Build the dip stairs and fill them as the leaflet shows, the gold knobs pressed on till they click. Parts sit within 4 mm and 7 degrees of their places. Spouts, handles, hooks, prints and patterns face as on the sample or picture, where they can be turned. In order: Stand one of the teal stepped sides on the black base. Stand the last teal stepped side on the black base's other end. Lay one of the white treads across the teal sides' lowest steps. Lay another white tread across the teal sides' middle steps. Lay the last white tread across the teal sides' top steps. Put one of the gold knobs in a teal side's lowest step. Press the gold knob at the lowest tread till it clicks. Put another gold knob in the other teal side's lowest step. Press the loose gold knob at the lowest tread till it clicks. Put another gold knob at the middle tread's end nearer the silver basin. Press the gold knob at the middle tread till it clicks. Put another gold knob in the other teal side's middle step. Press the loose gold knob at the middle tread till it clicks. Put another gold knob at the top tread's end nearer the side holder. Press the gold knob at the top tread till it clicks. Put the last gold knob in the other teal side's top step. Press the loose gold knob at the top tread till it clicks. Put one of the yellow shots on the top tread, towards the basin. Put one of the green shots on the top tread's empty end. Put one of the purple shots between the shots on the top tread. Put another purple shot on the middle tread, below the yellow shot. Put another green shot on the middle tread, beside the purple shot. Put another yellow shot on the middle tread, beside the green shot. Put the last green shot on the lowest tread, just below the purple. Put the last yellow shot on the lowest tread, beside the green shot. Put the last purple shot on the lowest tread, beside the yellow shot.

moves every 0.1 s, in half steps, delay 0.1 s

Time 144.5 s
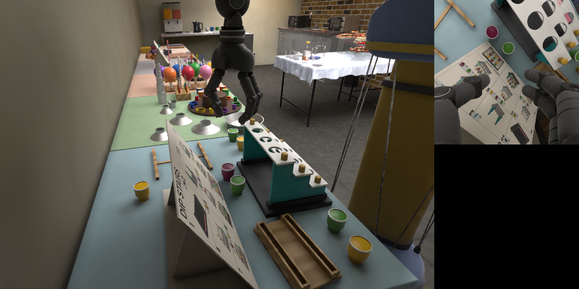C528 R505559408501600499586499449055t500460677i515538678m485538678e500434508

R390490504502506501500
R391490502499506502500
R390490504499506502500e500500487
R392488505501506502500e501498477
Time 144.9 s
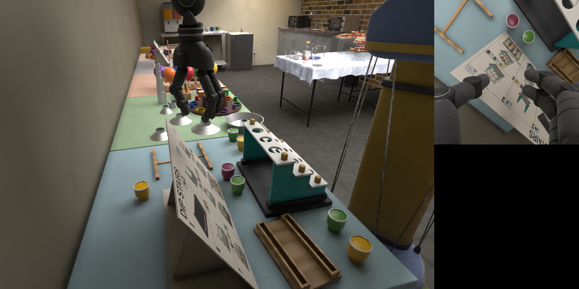C528 R481558408501600500584499445056t500460677i515538678m485538678e500434509

R392488505501506502500e500502471
R392496505501506502500e500510465
R392504505501506502500e501514456
R401522503501506502500
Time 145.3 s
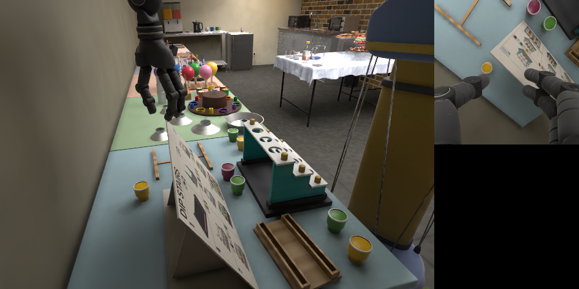C528 R457557409502600500581499442056t500460677i515538678m485538678e501434504

R411540503499506502500
R426562503499506504500
R443576504
R466586502
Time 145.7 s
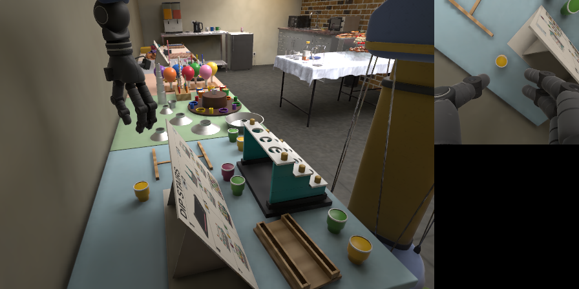C528 R439567410502600500579499438056t500460677i515538678m485538678e501441494

R483590501
R496592499e504566459
R502592499e505564462
R504590499
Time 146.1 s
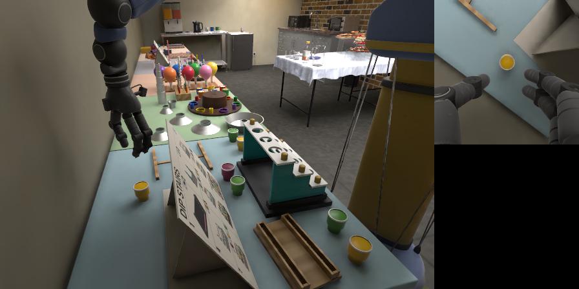C528 R434586410501600500579499438056t500460677i515538678m485538678e501453486

R508594500
R504584499
R506582500
R504560499
